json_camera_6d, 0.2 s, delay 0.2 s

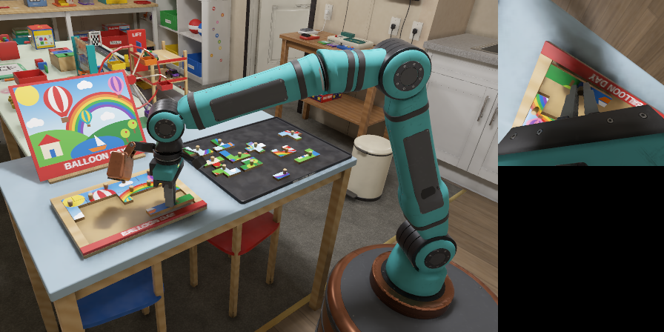R -204 88 1006, -6 86 50, -10 50 -86, 11. Camera 1422, 6 -86 -50
{"arm": {"position": [-0.204, 0.088, 1.006], "rotation": [0.993, 0.103, -0.059, -0.103, 0.497, -0.862], "gripper": 0.011}}

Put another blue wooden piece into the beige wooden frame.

{"arm": {"position": [-0.203, 0.099, 1.012], "rotation": [0.993, 0.103, -0.059, -0.103, 0.497, -0.862], "gripper": 0.000}}
